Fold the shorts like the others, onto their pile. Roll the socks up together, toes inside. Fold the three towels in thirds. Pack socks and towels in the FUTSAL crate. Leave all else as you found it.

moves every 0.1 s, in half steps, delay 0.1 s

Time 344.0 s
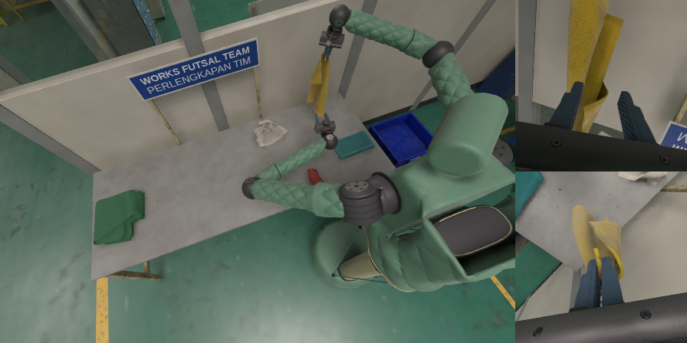C562 R575702526491599510403488523004e697685489 L574769487492509599400500492044e472766366

hold
hold
hold
hold
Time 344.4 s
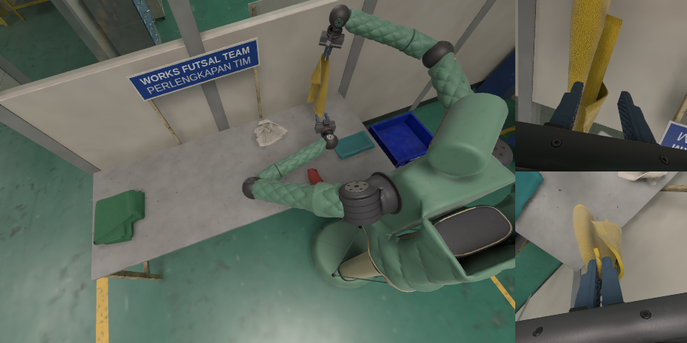C562 R575702526491599510403488523004e697685489 L574769487492509599400500492044e472765366

R502498499 L502500499
R502498499500502500500
hold
hold
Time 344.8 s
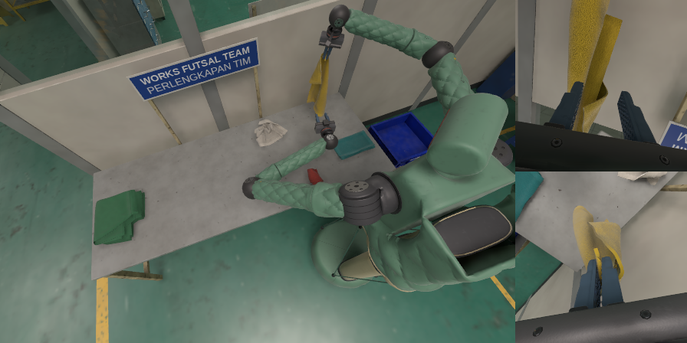C562 R575703526491599510403489524004e697685489 L574769487492509599400500492044e472766366

hold
hold
hold
hold
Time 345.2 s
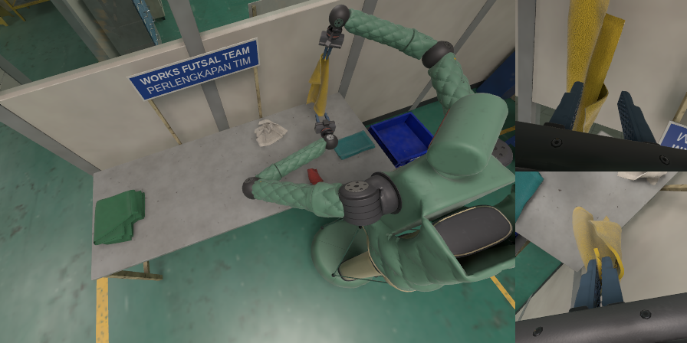C562 R575703526491599510403489523004e697685489 L574769487492509599400500492044e472766366

hold
hold
hold
hold
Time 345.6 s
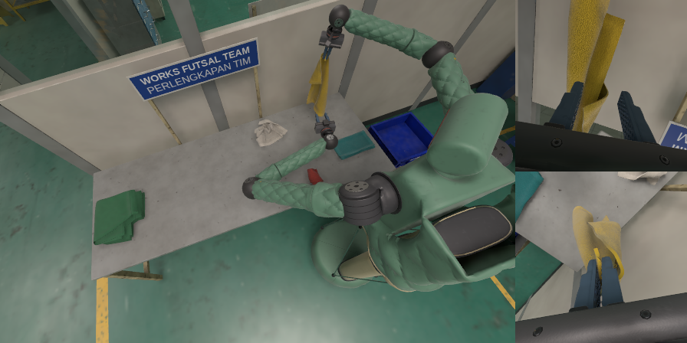C562 R575703526491599510403489523004e697685489 L574769487492509599400500492044e472766366

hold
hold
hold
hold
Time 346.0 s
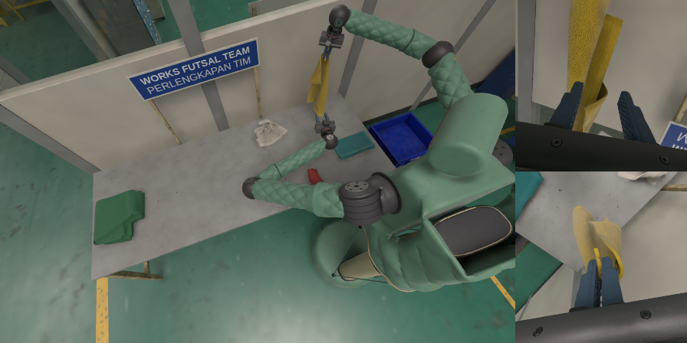C562 R575703526491599510403489523004e697685489 L574769487492509599400500492044e472766366

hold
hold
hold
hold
